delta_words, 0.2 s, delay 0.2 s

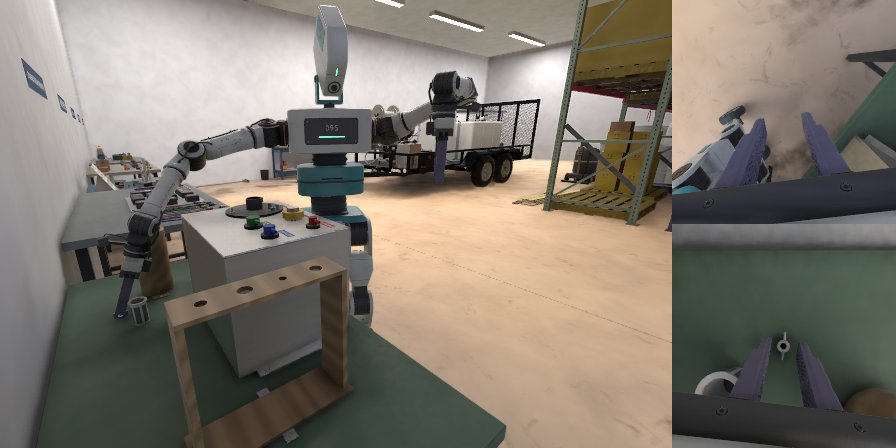R -644 486 817, -33 93 -16, -44 0 90, 33. L 308 133 941, 0 100 0, -22 0 -98, 47. Base. Camera 522, 0 28 96, 100 2 0

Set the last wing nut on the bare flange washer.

R left 7 down 19 near 4 tipaway 0 L right 0 B500500500
